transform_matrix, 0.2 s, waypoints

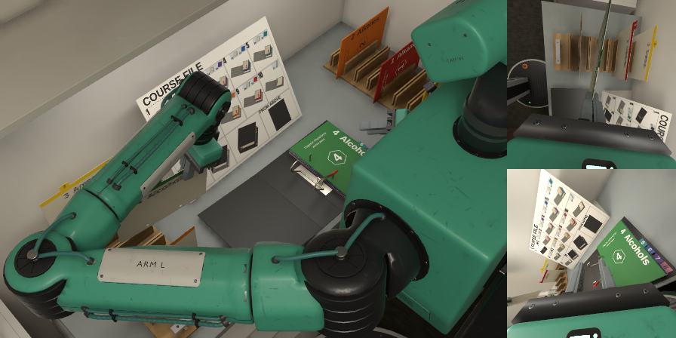R 371 -285 1023, 81 28 -51, -23 -65 -73, 28. L 492 169 1168, 16 16 -97, 98 -15 13, 0. Base. Camera -86 574 2086, 42 -43 -79, -72 -70 0
right matrix: 0.537 -0.231 0.812 0.371 -0.707 -0.648 0.283 -0.285 0.461 -0.726 -0.511 1.023; gripper: 0.028
left matrix: 0.120 0.980 0.158 0.492 0.976 -0.145 0.162 0.169 0.182 0.134 -0.974 1.168; gripper: 0.000
base: 0.000 0.000 0.000

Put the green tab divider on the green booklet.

right matrix: 0.512 -0.055 0.857 0.360 -0.574 -0.765 0.294 -0.273 0.639 -0.642 -0.423 1.026
left matrix: 0.274 0.954 0.126 0.484 0.944 -0.291 0.154 0.106 0.184 0.076 -0.980 1.167
